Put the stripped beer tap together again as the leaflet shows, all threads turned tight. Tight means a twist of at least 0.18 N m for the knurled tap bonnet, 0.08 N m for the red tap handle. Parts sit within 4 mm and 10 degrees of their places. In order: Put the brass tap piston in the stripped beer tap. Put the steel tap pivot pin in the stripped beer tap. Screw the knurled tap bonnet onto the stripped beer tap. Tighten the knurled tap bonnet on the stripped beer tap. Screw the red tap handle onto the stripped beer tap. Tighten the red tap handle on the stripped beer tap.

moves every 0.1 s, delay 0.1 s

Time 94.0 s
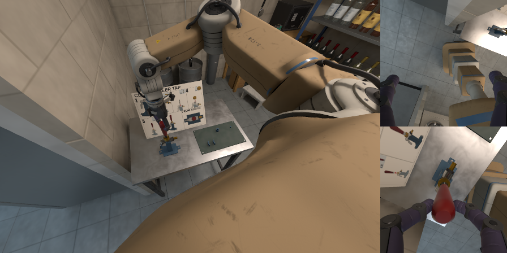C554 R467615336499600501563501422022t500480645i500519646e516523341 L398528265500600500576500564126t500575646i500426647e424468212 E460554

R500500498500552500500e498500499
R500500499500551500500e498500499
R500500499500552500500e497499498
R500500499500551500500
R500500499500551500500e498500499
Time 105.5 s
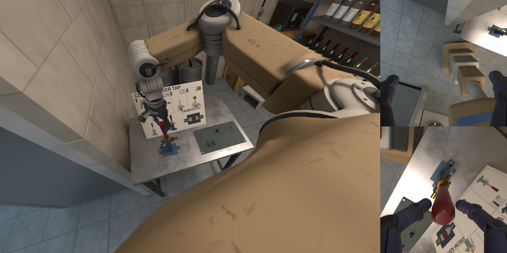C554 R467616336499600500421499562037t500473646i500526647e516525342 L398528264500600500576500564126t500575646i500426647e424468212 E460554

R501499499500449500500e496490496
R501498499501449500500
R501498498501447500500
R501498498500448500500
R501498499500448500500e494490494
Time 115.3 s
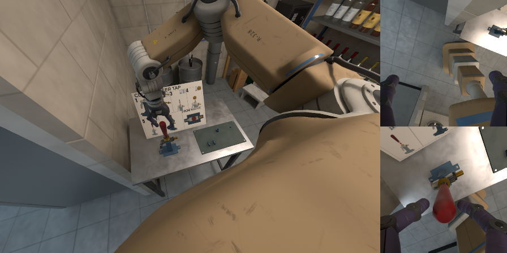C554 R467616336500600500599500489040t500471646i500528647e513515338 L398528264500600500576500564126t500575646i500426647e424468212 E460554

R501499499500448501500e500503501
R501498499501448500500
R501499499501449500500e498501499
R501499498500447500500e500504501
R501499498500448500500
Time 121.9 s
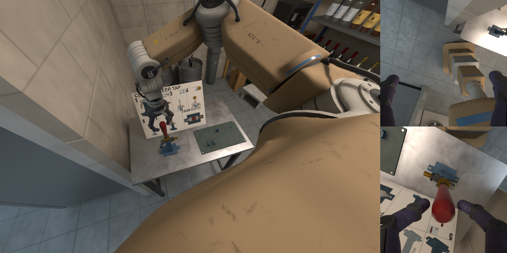C554 R467616336500600500430500429039t500472646i500528647e514519340 L398528264500600500576500564126t500575646i500426647e424468212 E460554

R501498499501447500500
R501499499500446500500e497499498
R501499499500446500500e500504501
R501499499500446500500
R501498499500446500500e499502500
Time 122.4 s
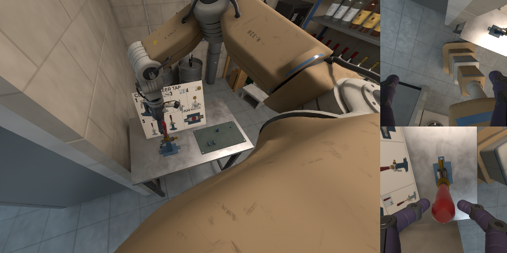C554 R467616336500600500522500403039t500472646i500528647e514516338 L398528264500600500576500564126t500575646i500426647e424468212 E460554

R501498499500445501500
R501499499500446501500e499501500
R501498499501447500500e499502500
R501498499501445500500
R501499499500445500500e499502500
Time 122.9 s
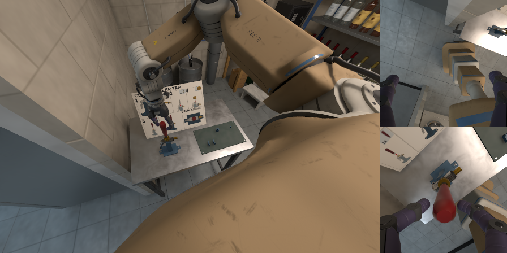C554 R467616336500600500595500468039t500472646i500528647e514516338 L398528264500600500576500564126t500575646i500426647e424468212 E460554

R501499498500446500500
R501499499500446500500e499502500
R501498499500447501500
R501499499500446501500e500501500
R501498499501447500500e499503500
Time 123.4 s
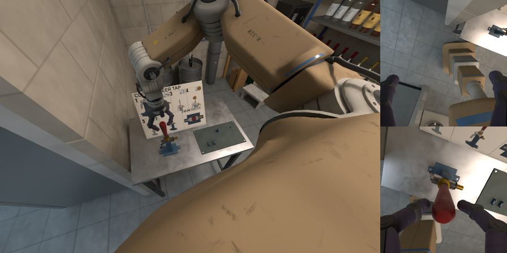C554 R467616336500600500577500564039t500472646i500528647e514515338 L398528264500600500576500564126t500575646i500426647e423468212 E460554

R501498499501446500500
R501499498500450500500e497498498
R501499498500468500500
hold
hold
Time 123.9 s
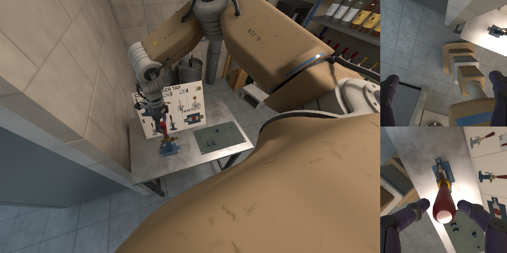C554 R467616336500600500509500600039t500472646i500528647e513515338 L398528264500600500576500564126t500575646i500426647e423468212 E460554

hold
Rt500504500i500495500
hold
R500498499500501500500t500504500i500495500
Rt500504500i500495500
R501499499t500504500i500495500
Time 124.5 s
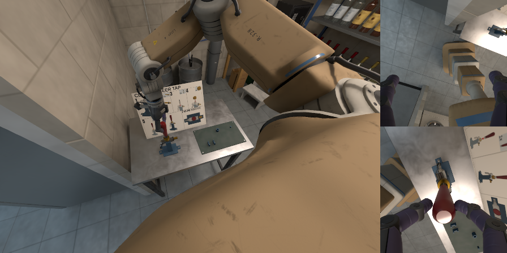C554 R467616336500600500510500600030t500476646i500523647e513515338 L398528264500600500576500564126t500575646i500426647e423468212 E460554

R502499499500501500500t500504501i500499500
Rt500503499i500493498
R501499499500504500500t500513495i500479492
R501499499500521500500t500521490i500466483
R501499499500540500500t500524489i500464481
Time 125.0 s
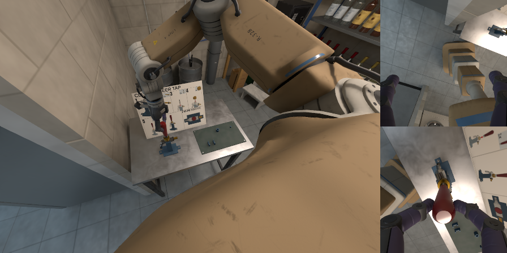C554 R467616336500600500517500599024t500480645i500520646e513515338 L398528264500600500576500564126t500575646i500426647e423468212 E460554

R501499499500549500500t500525489i500464481
R501498499500551500500t500524489
R501498499500550500500
R501498498500550500500
R501498498500550500500
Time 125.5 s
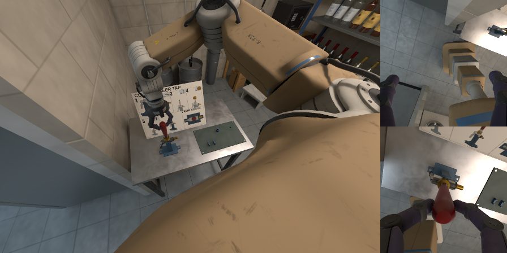C554 R467616336500600500588500547023t500480645i500519646e515520340 L398528264500600500576500564126t500575646i500426647e423468212 E460554

R500499499500551500500
R500498499500551500500
R500498498500550500500e498502499
R500499498500550500500
R500498498500550500500e498501499
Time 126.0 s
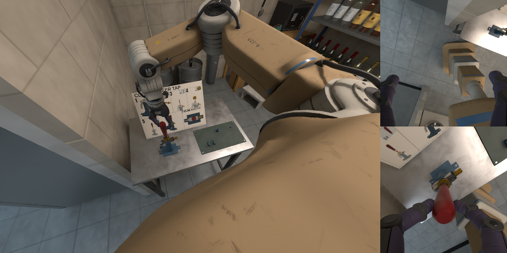C554 R467616336500600500589500455022t500480645i500520646e516524341 L398528264500600500576500564126t500575646i500426647e423468212 E460554

R500498499500550500500e497498498
R500498499500551500500
R500498499500550500500e498501499
R500499499500551500500
R500498499500550500500e497499498
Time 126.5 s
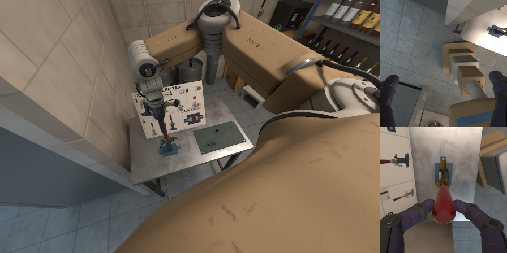C554 R467616336500600500515500401022t500481645i500520646e516524342 L398528265500600500576500564126t500575646i500426647e423468212 E460554

R500498499500547500500
R500499499500535500500
R500498499500522500500e498501499
R500498499500515500500e499496499
R500498499500514500500e498494498
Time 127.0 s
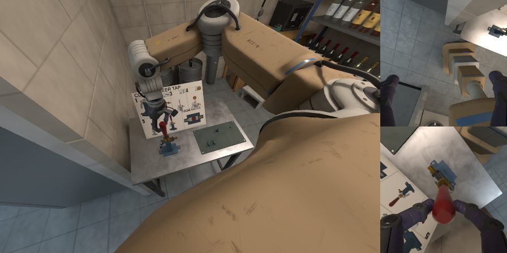C554 R467616336500600500452500412022t500480645i500519646e516525342 L398528265500600500576500564126t500575646i500426647e423468212 E460554

R500498499500513500500
R500498499500513500500
R500498499500510500500
R500498499500506501500
R500498499500505501500
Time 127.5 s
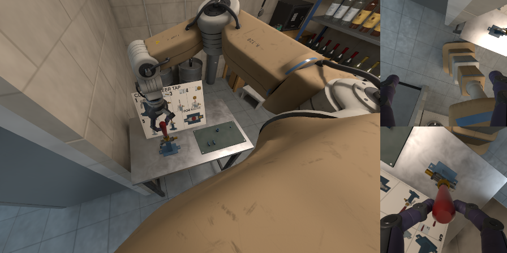C554 R467616336500600500434500425022t500480645i500519646e516524341 L398528265500600500576500564126t500575646i500426647e424468212 E460554

R501499499500498500500
hold
hold
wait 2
Rt500513496i500480493
R500498499500501500500t500499500i500499500
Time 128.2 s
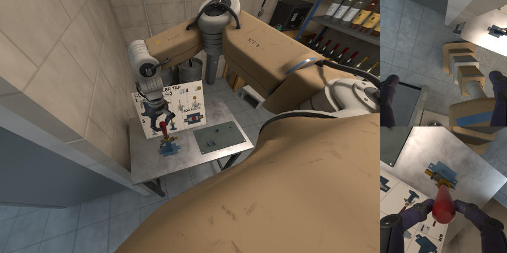C554 R467616336500600500435500424023t500480645i500520646e516524342 L398528265500600500576500564126t500575646i500426647e424468212 E460554

Rt500498500i500502500
R501497499500500500500t500496500i500504500
R501488498t500490500i500510500
R502476498t500486500i500514500e501481497
R509465498t500491500i500510500e508472498
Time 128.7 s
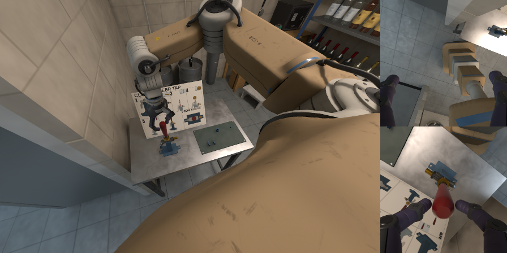C554 R467613336500600499435499424039t500472646i500527647e516523341 L398528265500600500576500564126t500575646i500426647e424468212 E460554

R518460497e517466499
R534472494e528472504
R547486493e538484509
R551494493
R548496493
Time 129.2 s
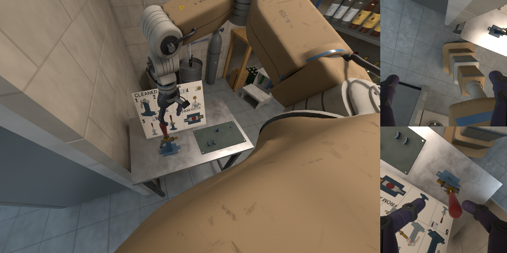C554 R483599334499600500435500424052t500465646i500534647e530508344 L398528264500600500576500564126t500575646i500426647e424467212 E460554

R537496494
R525497495
R512498497
hold
hold
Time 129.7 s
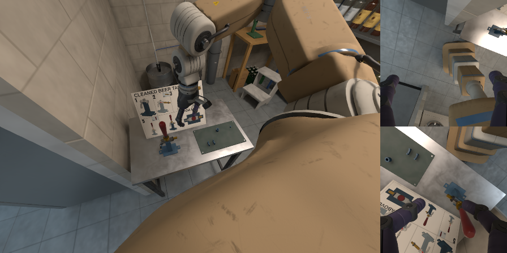C554 R497598332500600500435499424052t500465646i500534647e545508346 L398527265500600500576500564126t500575646i500426647e424468212 E460554

hold
hold
R501499498
hold
hold
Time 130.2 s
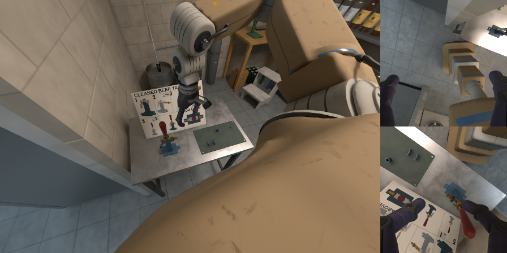C554 R497598332500600499435500424052t500465646i500534647e545508346 L398527265500600500576500564126t500575646i500426647e424468212 E460554

hold
hold
hold
hold
hold
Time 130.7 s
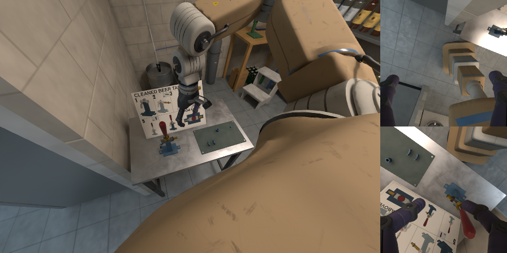C554 R497598332500600499435500424052t500465646i500534647e545508346 L398527265500600500576500564126t500575646i500426647e424468212 E460554

done
